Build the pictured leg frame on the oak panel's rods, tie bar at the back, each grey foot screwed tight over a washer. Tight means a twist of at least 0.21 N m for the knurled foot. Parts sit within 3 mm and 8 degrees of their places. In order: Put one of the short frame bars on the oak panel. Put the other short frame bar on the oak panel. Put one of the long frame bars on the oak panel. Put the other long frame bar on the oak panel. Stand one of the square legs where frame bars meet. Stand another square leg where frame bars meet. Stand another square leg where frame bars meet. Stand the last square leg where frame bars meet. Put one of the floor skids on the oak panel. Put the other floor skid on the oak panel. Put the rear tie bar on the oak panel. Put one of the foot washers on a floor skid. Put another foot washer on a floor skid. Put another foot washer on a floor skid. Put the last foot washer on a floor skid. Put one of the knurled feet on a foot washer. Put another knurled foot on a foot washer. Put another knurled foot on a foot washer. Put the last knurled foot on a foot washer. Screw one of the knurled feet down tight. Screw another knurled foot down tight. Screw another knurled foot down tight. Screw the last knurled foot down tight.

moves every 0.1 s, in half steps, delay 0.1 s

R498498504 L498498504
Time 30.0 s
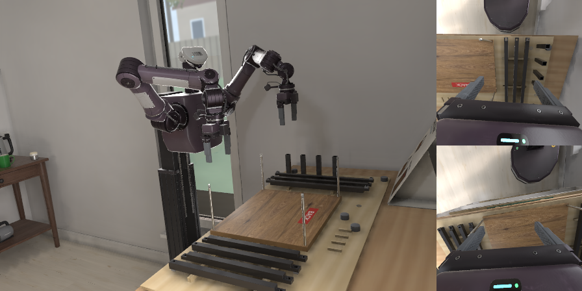C512 R494580577500600500558500581110e421496592 L571563641500600500558500581110e549490715

R498494504 L498496504
R499484502e507486499 L500486504e500490496
R501472503e507470499 L500472504e502474496
R500460504e507460499 L498460504e503464495
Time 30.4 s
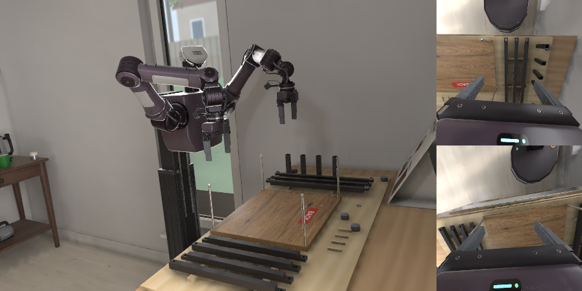C512 R494576577500600500558500581110e421493592 L572560641500600500558500581110e548487715

R498452504e506456501 L498452504e499460493
R498446504e505454503 L498448504e494456493
R498452504e506456501 L498454504e496458494
R498458504e507458499 L501458503e501462494
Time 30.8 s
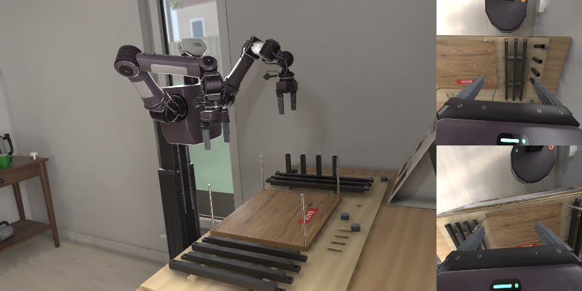C512 R494565577500600500558500581110e421483593 L571549641500600500558500581110e548477715

R499460502e507458499 L501460503e501462494
R501458503e507458499 L499460502e500462496
R500458504e505460498 L498458504e500462496
R498460504e505460498 L498458504e500462496
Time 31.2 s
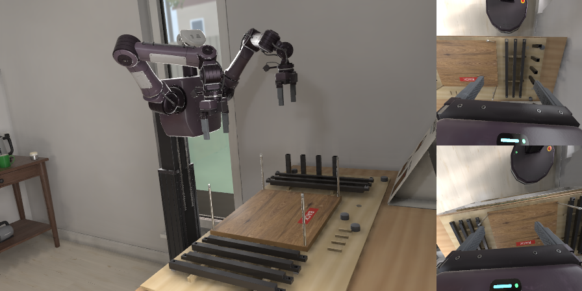C512 R494556577500600500558500581110e421474593 L571540641500600500558500581110e548468715

R498458504e505458498 L498458504e500462496
R498458504e507458499 L498458504e501462494
R498458504e507458499 L500460504e501462494
R498458504e507458499 L500460504e500462496
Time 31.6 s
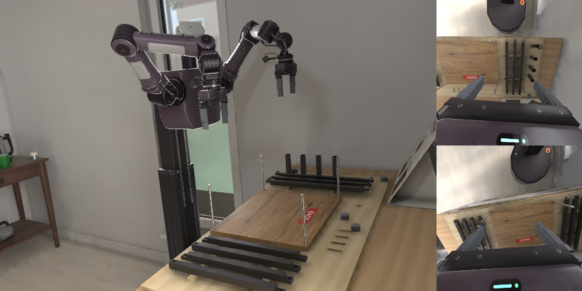C512 R494548577500600500558500581110e421465593 L571531641500600500558500581110e548459715

R500462504e506460496 L500464504e502464496
R500472504e508464493 L498472504e508468497
R498486504 L498486504e506482496
hold
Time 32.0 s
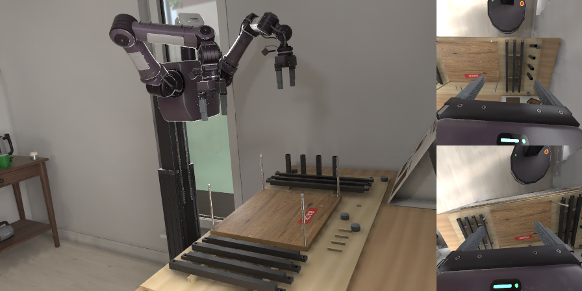C512 R494542577500600500558500581110e421458592 L571525641500600500558500581110e549452715

R499498502
hold
hold
hold
hold
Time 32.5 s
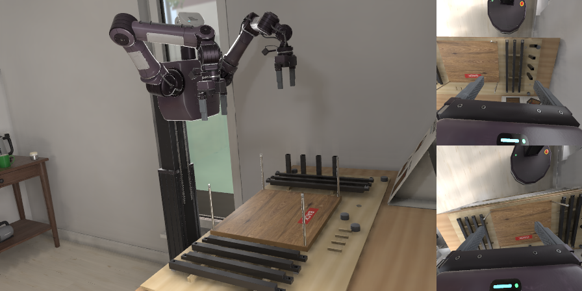C512 R494542577500600500558500581110e421458592 L571526641500600500558500581110e549452715

R497496501
R495496497499502497500
R489496495499504497500
R484498491502506496500e488502503
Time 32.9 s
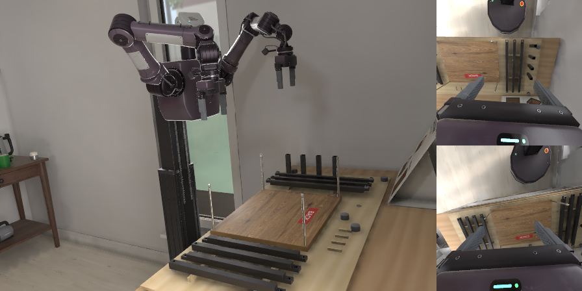C512 R493541576501600500560499580110e419459592 L572526641500600500558500581110e549452715

R481498489502508496500
R477496487500508496500
R476498485501510494500e472512503
R474502484502510492500e470514504
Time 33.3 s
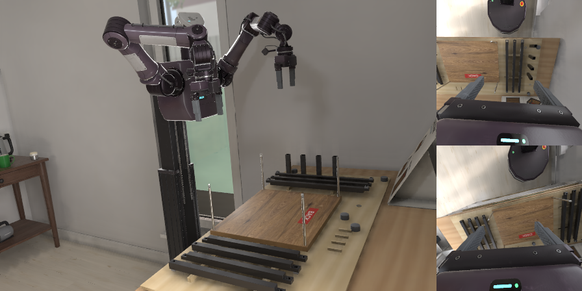C512 R488542572505600501565496576110e412461593 L571526641500600500558500581110e549452715

R472504485502510492500e466518502
R471506487504510491500e464522501
R472510489507510490500e463528498
R473514492507510490500e461532498
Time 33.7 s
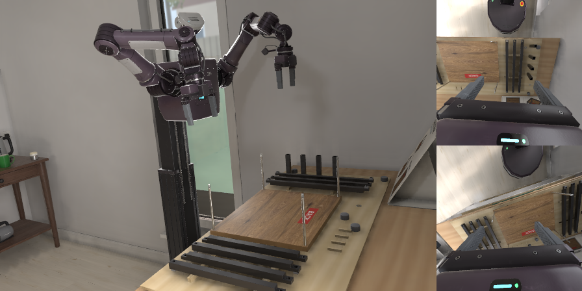C512 R482543568513599504570488571110e403467594 L571526641500600500558500581110e549452715

R475518497507510490500e463536498
R481522502508508488500
R488526508509506486500
R492530512510504487500e471550491
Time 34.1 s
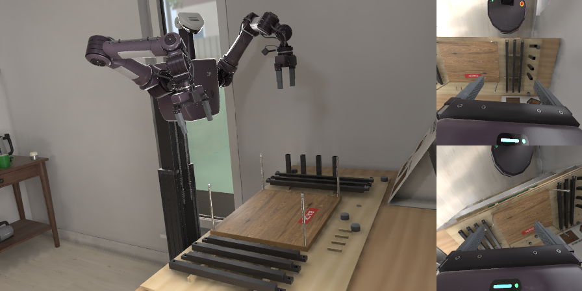C512 R478549567523597509572477565110e394476593 L571526641500600500558500581110e549452715

R500532520512500488500e477554487
R508534526512498488500e483560484
R516536532512496488500e491564481
R524534538512492488500e497562479
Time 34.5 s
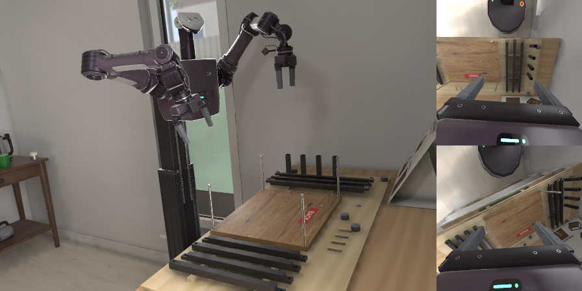C512 R480557572532593519569464563110e390489591 L571526641500600500558500581110e549452715

R532532546512488488500e503566475
R538530551510486487500e516562474
R543528555510482489500e522556471
R546524559506480492500e533550467
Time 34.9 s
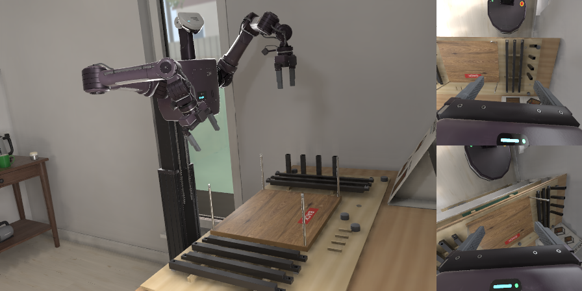C512 R489564582537588531558452566110e392502586 L571526641500600500558500581110e549452715

R546520559503478493500e540544466
R545516560503476493500
R541514563501474494500
R536512561497474497500e551520471 Le500502491
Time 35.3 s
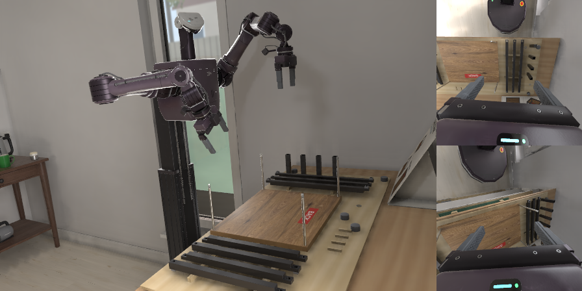C512 R499568595535585539542448575110e400510579 L572526641500600500558500581110e549452715

R531510556495474497500e553508472
R528508555491470500500e559496472
R519510549490472502500e557490476
R514508537488474503500e554482479
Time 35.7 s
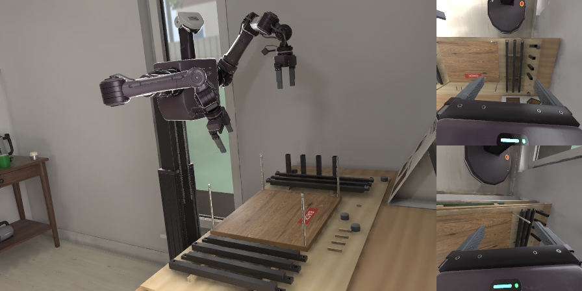C512 R505571606527587541525453584110e412510574 L571526641500600500558500581110e549452715

R508510530485476504500e554476483
R503510521483478503500e551470490
R498510514482478505500e546466491
R495508506481480507500e544464491
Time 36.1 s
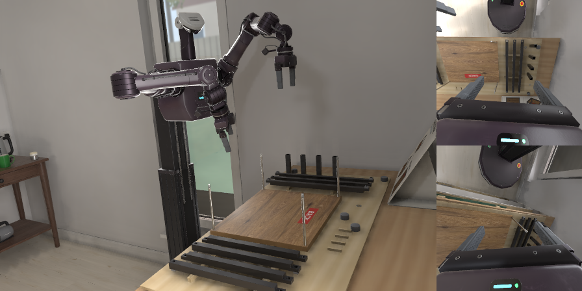C512 R506573610517593534511464593110e422503571 L571526641500600500558500581110e549452715

R493506501480484506500e539462496
R492506494480486506500e533458500
R488504488481486507500e530458503
R488502483481488507500e527462504
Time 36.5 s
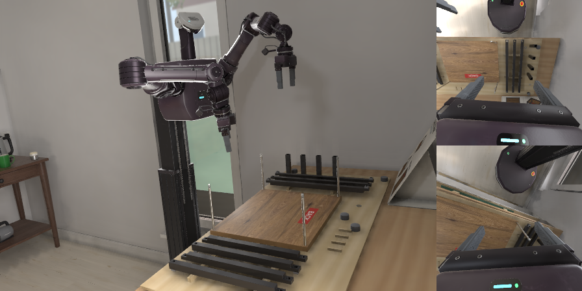C512 R504575608509597521501479598110e429495571 L571526641500600500558500581110e549452715

R487502481482490505500e523460508
R487500481484492506500e518462508
R487498481484494506500e518466508
R487496481487496505500e516470509
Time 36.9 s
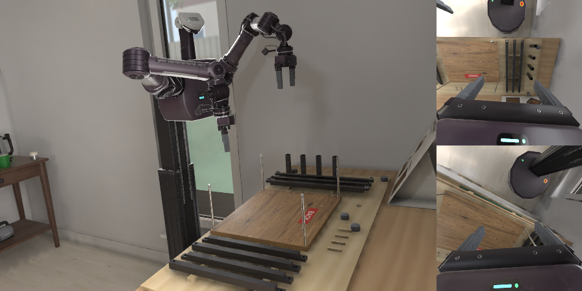C512 R501575603503600509495491599110e432487572 L571526641500600500558500581110e549452715

R490496484488496503500e512474508
R491496487489498504500e513480506
R492496490492498503500e510482507
R494498493495498502500
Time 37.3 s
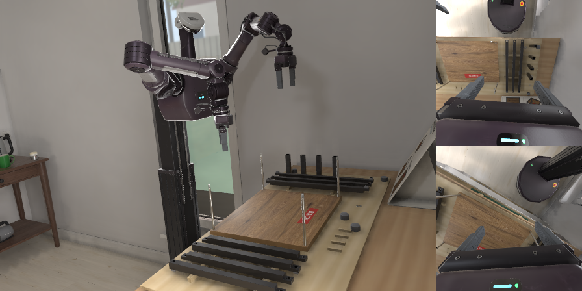C512 R499575599501600502493498600110e433482574 L571526641500600500558500581110e549452715

R497498497
hold
hold
hold
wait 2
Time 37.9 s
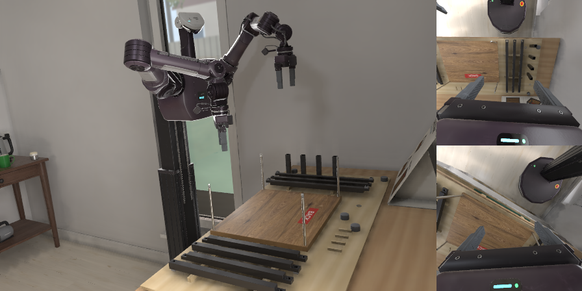C512 R499575599500600501493499600110e433481574 L571526641500600500558500581110e549452715

R499496506
R498496508
hold
hold
R496506489498508499460 L495512511500506500500
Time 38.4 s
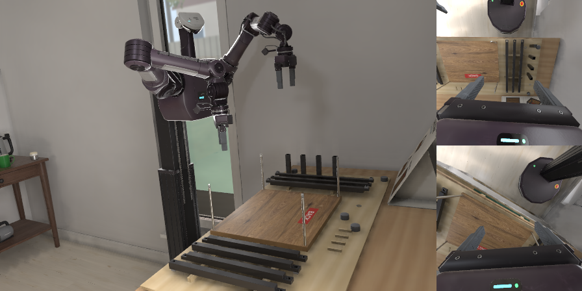C512 R499575599500600501493499600110e433481574 L571526641500600500558500581110e549452715

R493514472497516501460 L489528519500514500500
R491522456499522502460 L484542526500522500500
R489526447500528500500 L479554530498530499500
R488528444500530500500 L476568537498536499500e527516532
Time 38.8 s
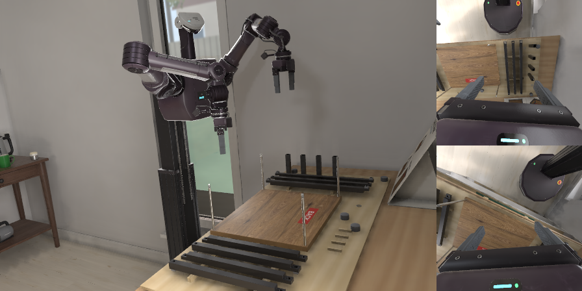C512 R498579592500600500506500600105e430486573 L569533644500600500568500573110e554454721

R488526446498528499460 L471580544499542502500e528518530
R491522458498522499460 L469584547499544502500e528522526
R494514471500516500474e498520495 L471586548500544500500e527524519
R497506488500508500500e500516496 L473586545500542500500e528528511
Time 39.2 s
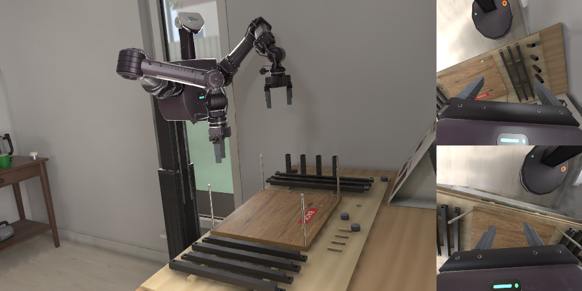C512 R495584580500600500525500597047e426490572 L563551653500600500588500547110e559459727

Re505506498 L474584541500538500500e536542508
R499498502 L478574534500532500500e534542503
L484560526499524502500e521530497
L489544519500516500500
